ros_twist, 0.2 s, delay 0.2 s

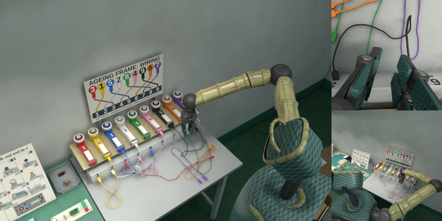R 708 -282 164, -2 2 -100, 51 86 0, 26. Camera -10 711 1464, 49 -54 -68, -73 -69 2

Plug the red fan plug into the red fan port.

twist: {linear: {x: -0.192, y: -0.051, z: -0.028}, angular: {x: -0.06, y: -0.01, z: -1.46}}
gripper: {position: 0.041}
